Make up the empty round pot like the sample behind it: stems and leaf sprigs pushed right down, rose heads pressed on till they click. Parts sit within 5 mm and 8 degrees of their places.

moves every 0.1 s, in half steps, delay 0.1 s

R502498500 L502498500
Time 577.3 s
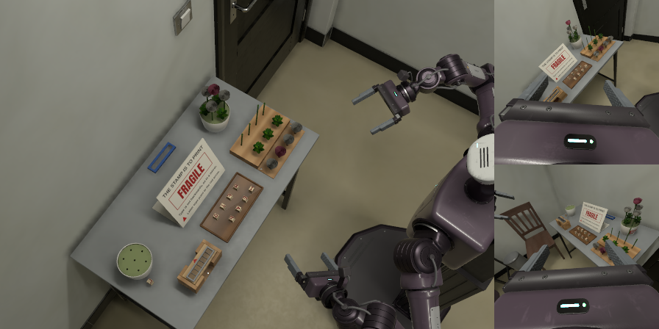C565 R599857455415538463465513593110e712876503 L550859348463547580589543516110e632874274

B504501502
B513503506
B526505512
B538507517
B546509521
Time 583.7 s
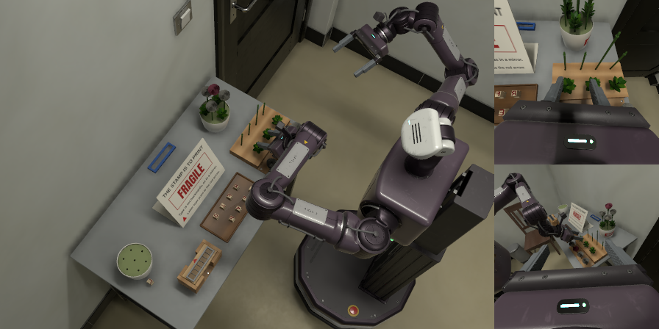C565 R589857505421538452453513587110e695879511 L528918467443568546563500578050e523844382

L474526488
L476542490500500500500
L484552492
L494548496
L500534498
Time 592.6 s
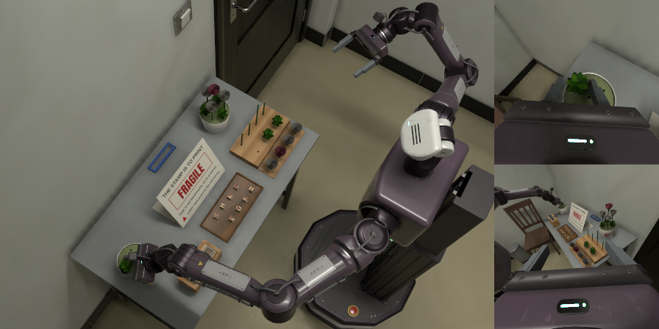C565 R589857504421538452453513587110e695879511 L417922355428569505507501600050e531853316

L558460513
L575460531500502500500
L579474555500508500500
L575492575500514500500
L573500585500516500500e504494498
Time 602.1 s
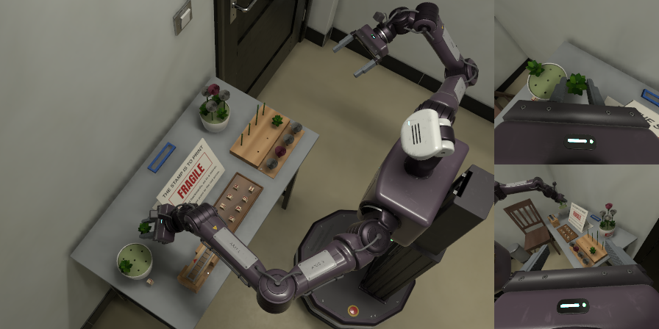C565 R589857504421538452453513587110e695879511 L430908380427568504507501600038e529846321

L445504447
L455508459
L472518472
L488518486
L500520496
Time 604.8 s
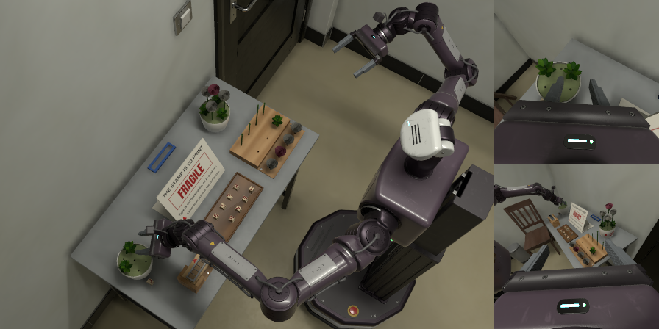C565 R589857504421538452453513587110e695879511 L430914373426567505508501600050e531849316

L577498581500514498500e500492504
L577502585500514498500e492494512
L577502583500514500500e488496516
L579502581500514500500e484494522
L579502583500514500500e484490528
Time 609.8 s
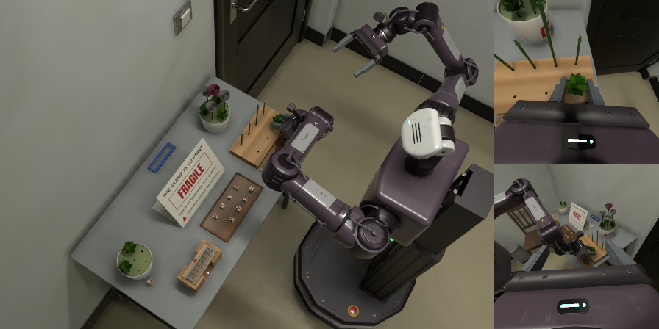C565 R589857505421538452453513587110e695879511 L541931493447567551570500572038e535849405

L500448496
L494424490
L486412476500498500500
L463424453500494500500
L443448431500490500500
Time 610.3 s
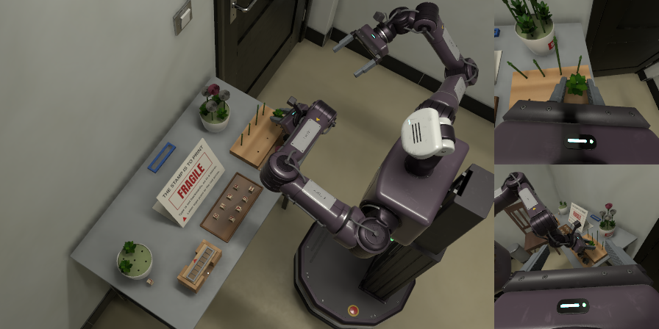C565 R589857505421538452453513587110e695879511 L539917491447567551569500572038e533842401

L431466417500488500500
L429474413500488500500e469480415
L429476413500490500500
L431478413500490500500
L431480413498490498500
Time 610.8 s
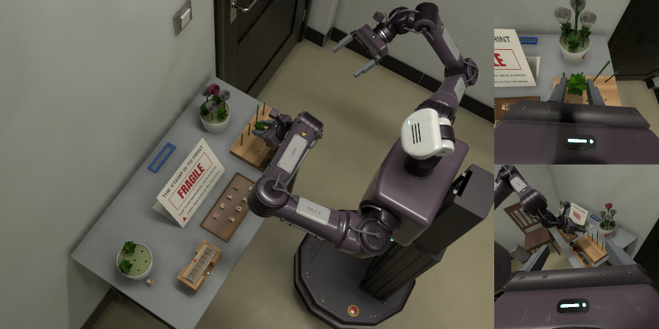C565 R589857504421538452453513587110e695879511 L520907470442567546562500578038e524836378

L431482413498488498500
L429482413500488500500e496502404
L429486411500490500500e504502402
L429490411500490500500e510508404
L431492411500490500500e515518410
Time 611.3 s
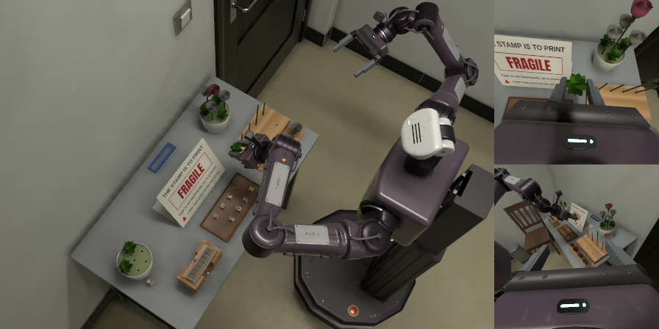C565 R589857505421538452453513587110e695879511 L500902447438568540554500584038e521836351

L429494411500490500500e521518412
L429496411500488500500
L429500411500488500500
L429504411500490500500
L429506411500490500500
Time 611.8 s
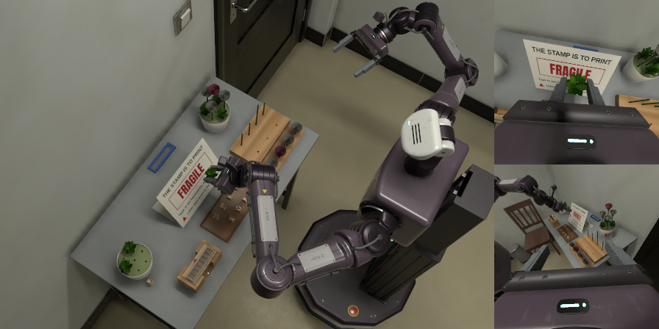C565 R589857504421538452453513587110e695879511 L480901424435568533545500589038e527841327

L429508411500490500500
L431512413500490500500
L431514413500490500500e527512464
L431514413500488500500
L431512415500488502500
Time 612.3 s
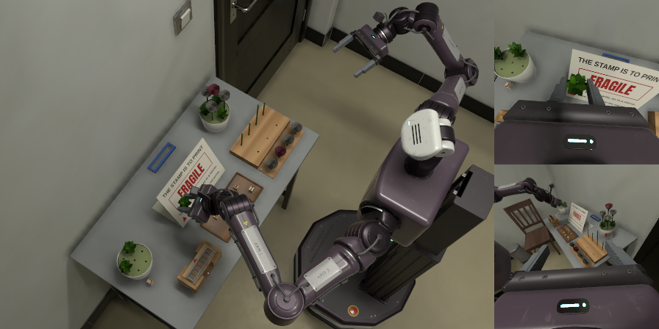C565 R589857504421538452453513587110e695879511 L459904400433569527537500593038e535847312

L435512417500490502500
L441510423500492500500
L455508441500494500500
L471504462500494500500
L488502482
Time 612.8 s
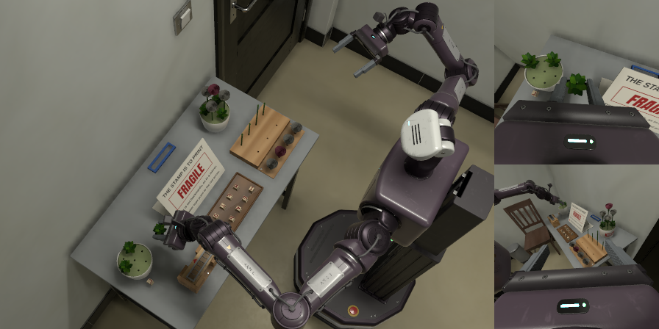C565 R589857504421538452453513587110e695879511 L442908380430569521528500596038e538850307

L498498496
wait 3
L502498498
L504498498
L504498500
hold
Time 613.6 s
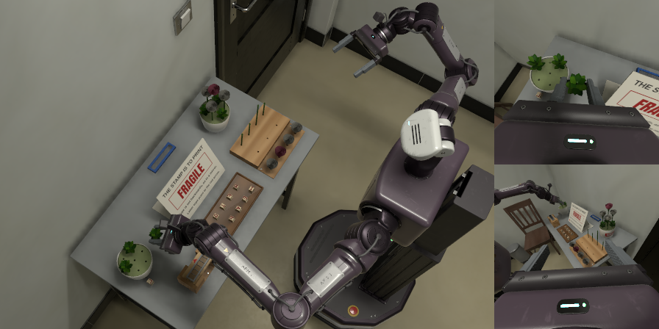C565 R589857504421538452453513587110e695879511 L440908377430569519527500596038e538850307

hold
hold
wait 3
L492500480
L479500458
L469502438
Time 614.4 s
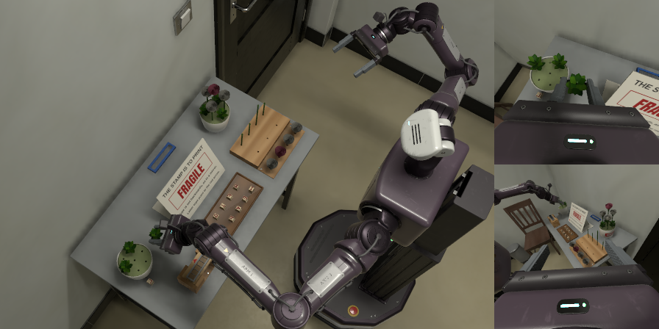C565 R589857504421538452453513587110e695879511 L439908376430569519527500596038e539850307

L465504433
L471512444
L481518464
L494520484
L500520496
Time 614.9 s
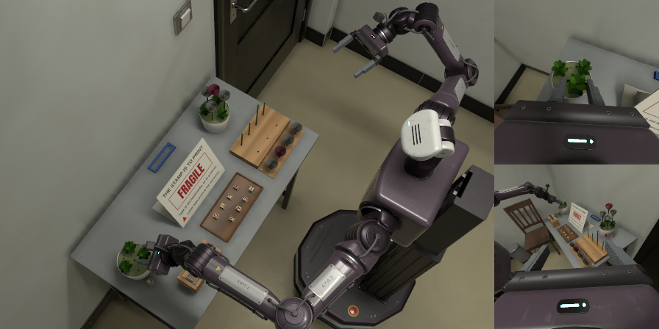C565 R589857504421538452453513587110e695879511 L431911362430569520527500596038e540852305

L502524500
L502526500
L504528500
L504526500
L502520500
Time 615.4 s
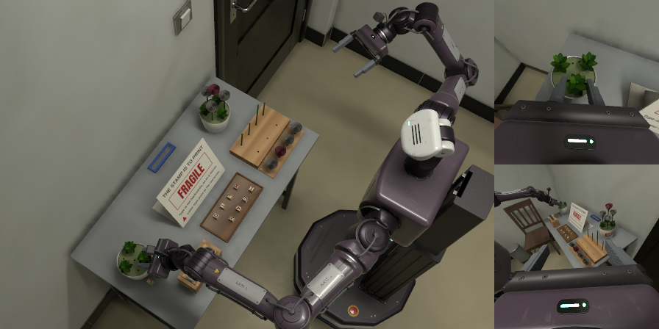C565 R589857504421538452453513587110e695879511 L431919361430569519527500596038e540853306

Re498498502 L502514500e494494506
hold
hold
hold
hold
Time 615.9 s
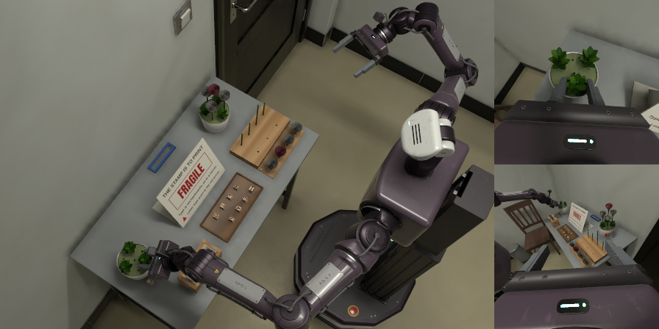C565 R589857504421538452453513587110e695879511 L431922361430569519527500596038e539853306

L502502498500500500513
hold
hold
hold
hold
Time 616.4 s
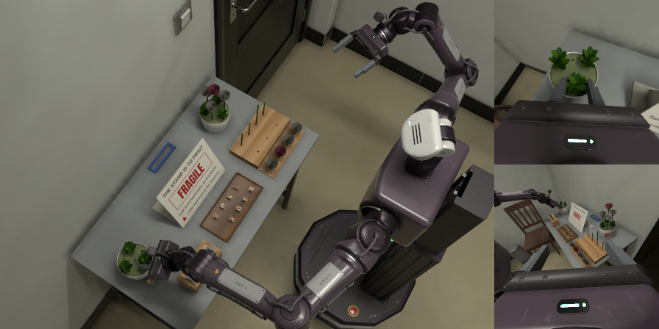C565 R589857504421538452453513587110e695879511 L431922361430568520527500596038e539853306

hold
L506494500
L520480496
L536466495
L558458509502502500500
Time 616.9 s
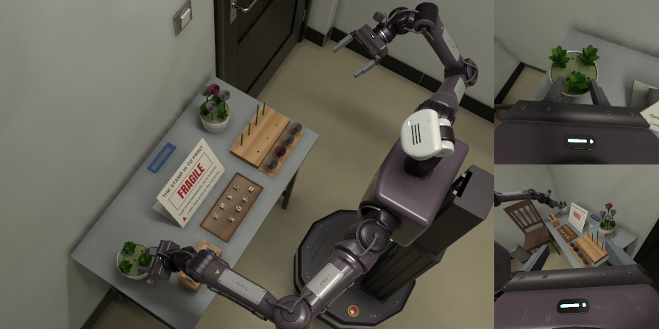C565 R589857504421538452453513587110e695879511 L432921361430569519527500596051e541853305

L575460531500506500500
L575474561500508502500
L569492585500510500500
L566500593500510500500
L566500595500510500500
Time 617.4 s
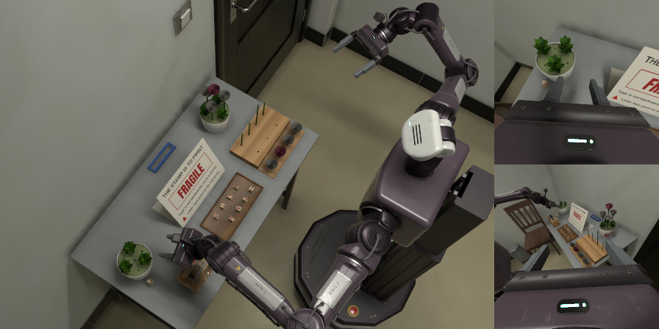C565 R589857504421538452453513587110e695879511 L450913372431568524532500595051e547854299

L566500593502510500500
L566500593502510502500
L566500593500510502500e461478541
L566500593500510500500
L563496591500510502500
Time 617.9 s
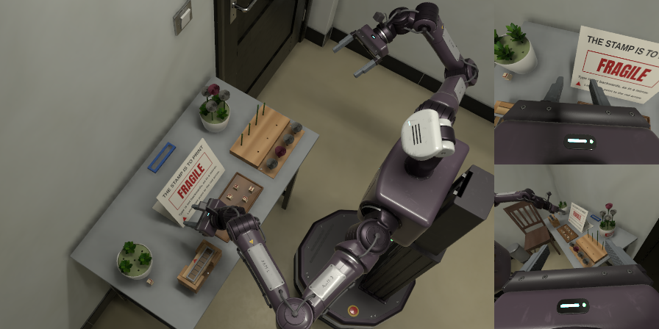C565 R589857504421538452453513587110e695879511 L469914398433568530541500591051e540851306

L567502591500510500500
L565500591502510500500
L566500593500510500500
L565500591500510502500e454480593
L566500593500510502500e462482599
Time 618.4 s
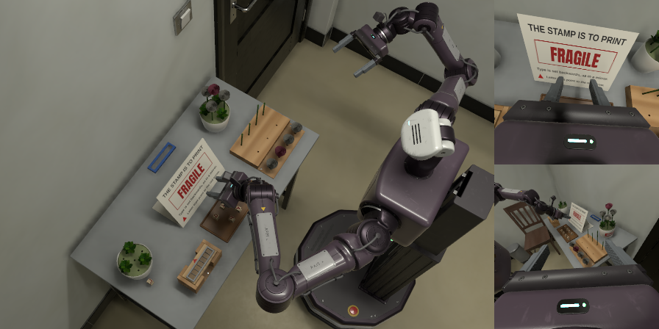C565 R589857504421538452453513587110e695879511 L487914423435567537549500587051e527847324

L565500591500510500500e468484605
L565500591500510500500e476490606
L565498591502510502500e484492608
L563500591502510502500
L555506591500510500500
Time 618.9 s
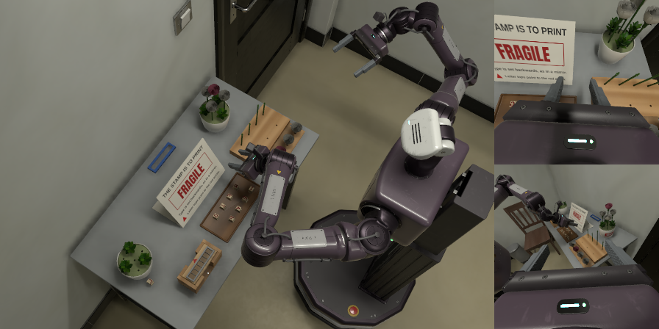C565 R589857505421538452453513587110e695879511 L505915449438566543557500582051e520843353

L539518585500510500500
L509534566
L481544546
L470540528
L474530516
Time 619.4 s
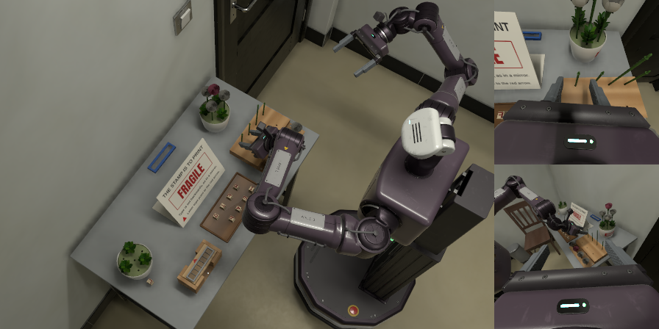C565 R589857505421538452453513587110e695879511 L512922470441566547562500578051e520847374

L486514506
hold
hold
hold
hold
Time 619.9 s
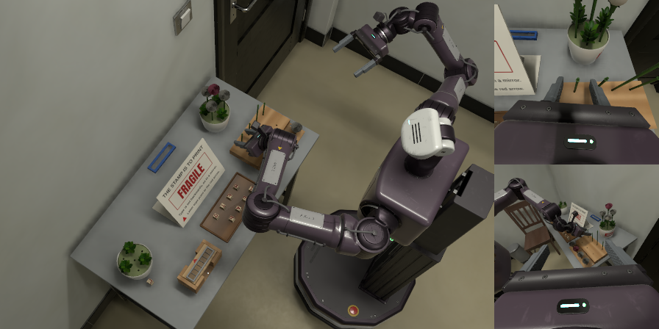C565 R589857504421538452453513587110e695880511 L508926473441566547562500578051e521849375

hold
L500500496
hold
hold
L500498498
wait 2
L500498498500500500460
L500498498500500500460
L502498498500500500460
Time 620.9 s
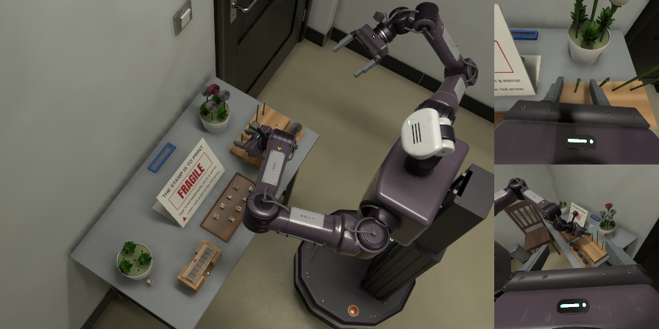C565 R589857505421538452453513587110e695880511 L508926473441566547562500578051e520849375

hold
L502498496500500500462
L500500496
hold
hold
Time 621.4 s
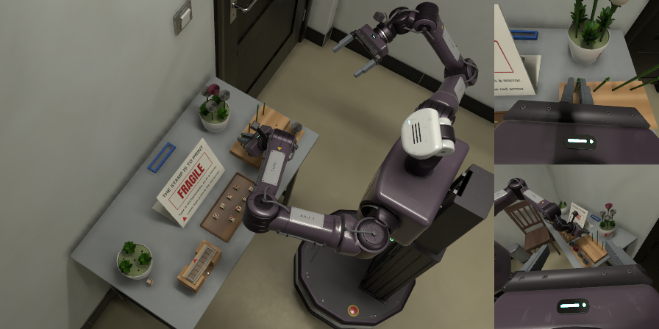C565 R589857505421538452453513587110e695880511 L508926472441566547562500578011e520849375

hold
hold
hold
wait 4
L502476498e502486502
L500450496e502474496
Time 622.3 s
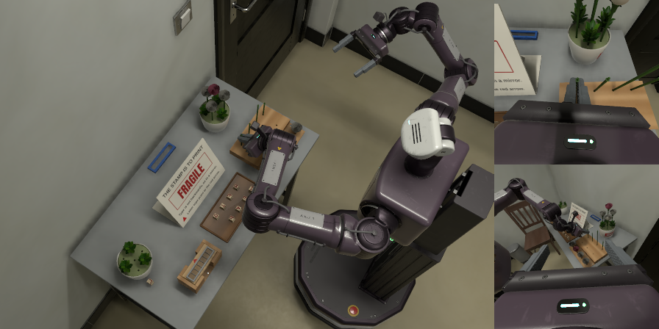C565 R589857505421538452453513587110e695880511 L508926472441566547562500578003e520849375

L496424490e502464486
L490410480
L469418454500492500500
L453438429500484500500
L443454417500484500500
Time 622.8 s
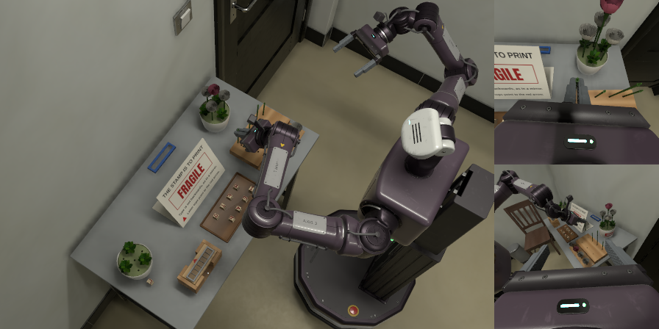C565 R589857505421538452453513587110e695880511 L503906466439566545559500580003e520840368

L439460411500484502500
L439466409500484502500e507488426
L441468411500484500500
L441468411500484500500
L438472407500482500500
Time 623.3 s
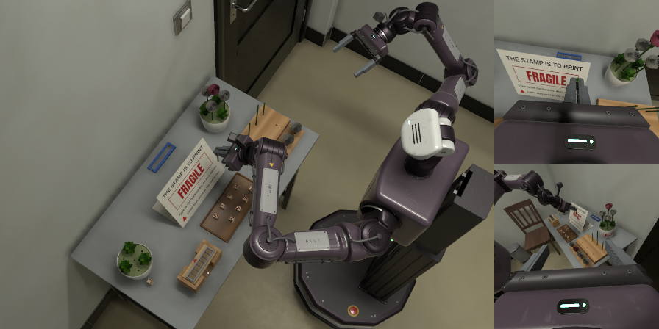C565 R589857504421538452453513587110e695880511 L486896442433565535547500589003e521837347

L436476407500482500500
L436480407500484500500
L438484407500484502500e523506442
L438488407500482502500
L438492407500482500500
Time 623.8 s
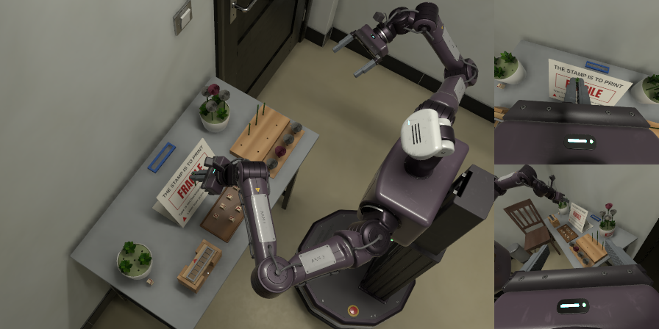C565 R589857504421538452453513587110e695880511 L468890417428565524532500595003e526839328

L436498405500484500500
L436502405500484502500
L438504405502482502500
L438506405500482500500
L440508407500484500500e516508478
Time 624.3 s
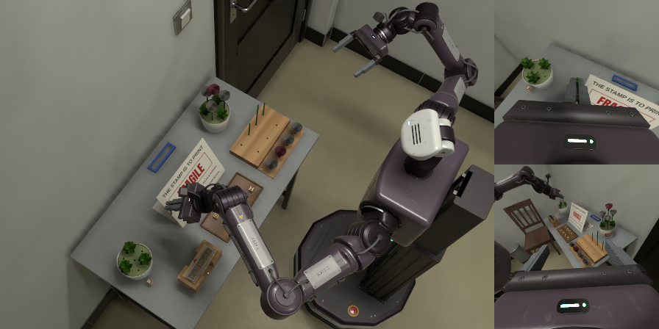C565 R589857504421538452453513587110e695880511 L450891392425565512516500599003e532844316

L443508413500484502500e512504484
L447504419500486502500
L461504439500490500500
L475502460500492500500
L490500480
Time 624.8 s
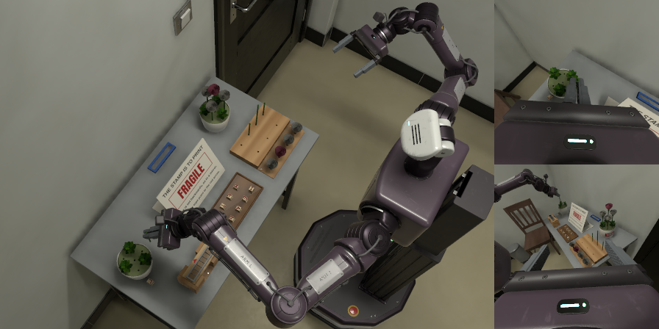C565 R589857504421538452453513587110e695879511 L435893372424565503504500600003e536846311

hold
hold
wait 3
L504498502
hold
hold
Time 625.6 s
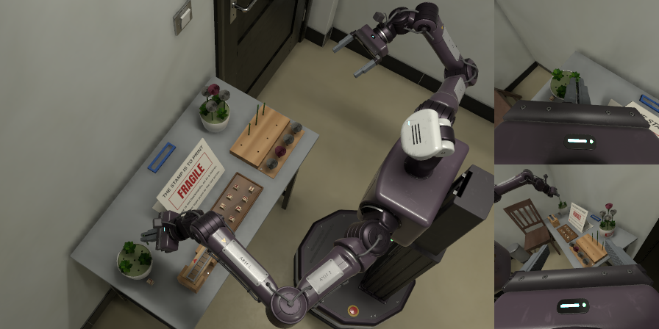C565 R589857504421538452453513587110e695879511 L434893370424565502502500600003e536847311

hold
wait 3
L486498492
L466498487
L448500479
L436504475500500502500
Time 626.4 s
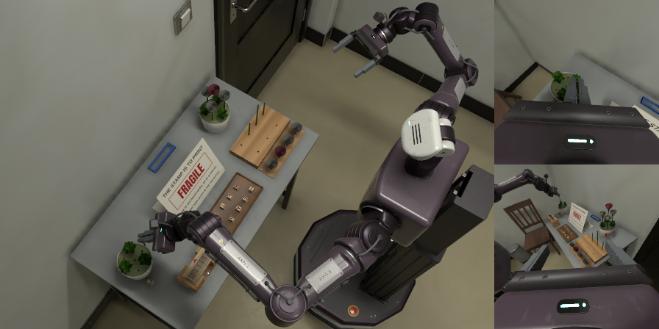C565 R589857504421538452453513587110e695879511 L431893369424565502502500600003e535846312

L436512473
L444520477
L462532483
L478542490
L492544494
